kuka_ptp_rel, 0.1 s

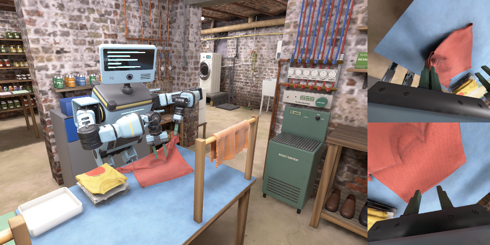R joints 115 26 -80 104 79 -93 -65, 511 -67 945, 19 7 -98, 60 78 17, 40. L joints 132 61 -96 135 100 -69 107, 381 172 967, 8 -35 -93, 55 -77 33, 3. Torso joints 387. Base. Camera 1307 -733 1478, -65 69 -32, 73 69 1

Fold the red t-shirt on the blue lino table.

R: PTP_REL {A1 0.29, A2 -2.36, A3 -0.98, A4 -2.05, A5 -1.53, A6 0.33, A7 -2.80}
L: GRIP(4.6)
